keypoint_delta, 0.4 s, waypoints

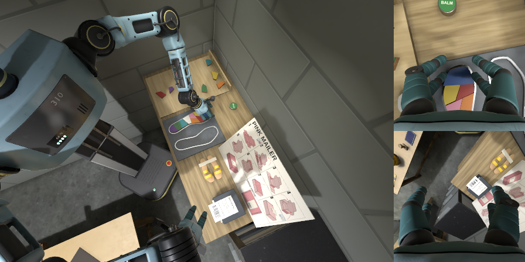R -54 618 -86, 0 100 0, 45 0 89, 112, tips 19 -66 131, 19 66 131, -19 66 131, -19 -66 131. L 22 918 470, 46 88 9, 19 0 -98, 44, tips 19 30 131, 19 -30 131, -19 -32 131, -19 32 131. Base. Camera 975, -5 93 36, 100 5 0

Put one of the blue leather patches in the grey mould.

R500500500500500501500500501 L499506499498501502502501493t500501500i500500500m500519496r500482496 B500500500
